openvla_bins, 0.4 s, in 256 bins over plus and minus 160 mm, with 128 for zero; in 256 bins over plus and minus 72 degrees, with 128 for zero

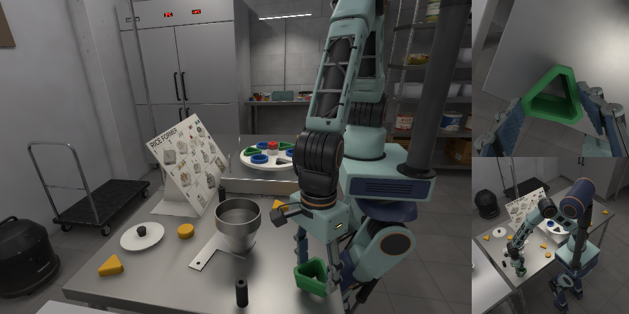R 173 244 533, 12 91 41, -49 -31 82, 70. Base. Camera 502, -6 -92 -38

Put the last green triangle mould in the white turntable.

114 85 165 129 143 134 111 128 128 128
